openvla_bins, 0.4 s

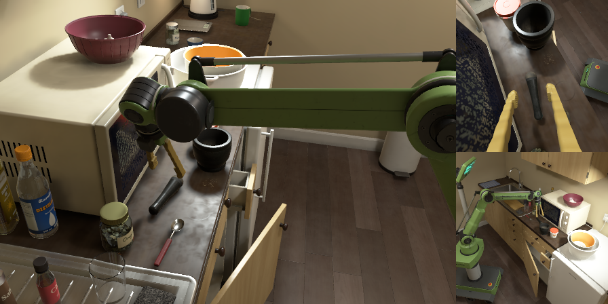R -156 40 1072, 8 56 82, 92 28 -27, 63. Camera 1648, 5 -83 -56

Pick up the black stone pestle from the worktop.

123 142 138 128 128 128 169
